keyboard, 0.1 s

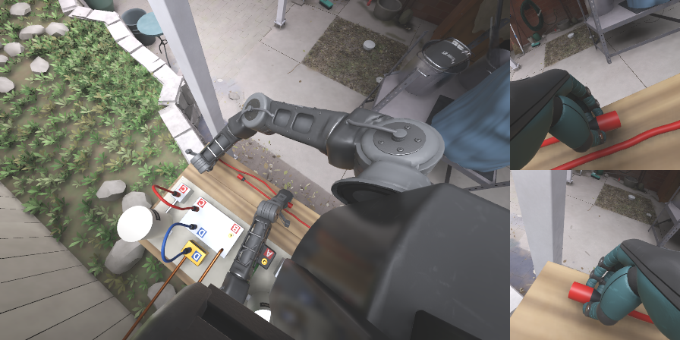R -222 858 370, -28 95 13, 62 8 78, 17, tips 15 29 124, 24 63 125, 5 59 125, -10 40 60. L 157 862 112, 18 98 -11, -55 0 -84, 17, tips 14 -32 124, 23 -65 126, 6 -63 125, -10 -41 57. Base. Camera 900, 0 95 31, 100 0 0

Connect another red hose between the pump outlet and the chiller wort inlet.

R> d2 r9 s6 k3 e2 l1 x15 ring 0 1 -2 L> r6 s4 i2 q1 j3 x15 thumb 0 2 1
